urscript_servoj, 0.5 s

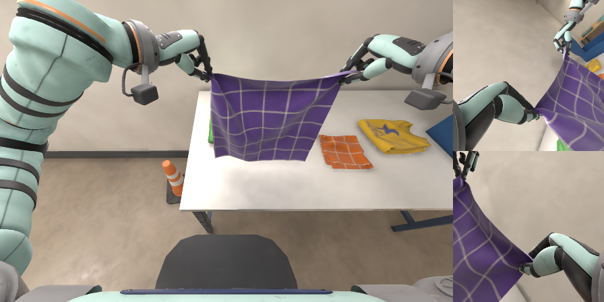R joints 27 100 8 135 86 -55 64, 446 -249 392, 47 17 -86, 81 30 50, 0, tips 12 32 105, 14 43 105, 6 38 53. L joints 70 53 -26 131 83 -83 65, 446 40 397, 38 -37 -85, -60 60 -53, 0, tips 14 -34 105, 14 -44 106, 5 -38 53. Torso joints 249. Base. Head 0 48. Camera 132 -1 565, 58 0 -82, 0 -100 0
servoj([0.4645, 1.7412, 0.1328, 2.3575, 1.4990, -0.9680, 1.1126]) # right
rq_move(255) # right
set_thumb([0.012, 0.032, 0.105]) # right
set_index([0.014, 0.043, 0.105]) # right
set_middle([0.006, 0.038, 0.053]) # right
servoj([1.2300, 0.9222, -0.4539, 2.2851, 1.4422, -1.4410, 1.1311]) # left
rq_move(255) # left
set_thumb([0.014, -0.034, 0.105]) # left
set_index([0.014, -0.044, 0.106]) # left
set_middle([0.005, -0.038, 0.053]) # left
set_torso([0.249])
set_base([0.000, 0.000, 0.0000])
set_head([-0.0007, 0.8363])

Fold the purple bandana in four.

servoj([0.4640, 1.7400, 0.1335, 2.3574, 1.4999, -0.9675, 1.1111]) # right
set_thumb([0.015, 0.057, 0.094]) # right
set_index([0.019, 0.019, 0.094]) # right
servoj([1.2307, 0.9228, -0.4534, 2.2846, 1.4439, -1.4410, 1.1310]) # left
set_thumb([0.015, -0.059, 0.094]) # left
set_index([0.019, -0.019, 0.094]) # left
